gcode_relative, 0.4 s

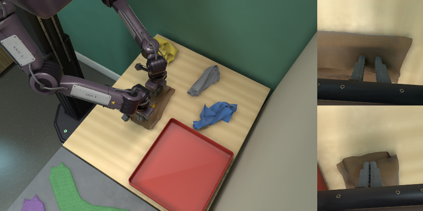R 455 -69 831, -4 0 -100, -100 4 4, 2. L 439 83 830, 0 0 -100, 0 100 0, 20. Base. Camera 799 -510 1957, -24 42 -88, 85 53 2

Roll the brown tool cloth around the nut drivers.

T1 G91 G1 X10.2 Y0.8 Z-0.9 A0.0 B1.7 C0.0 S0.0
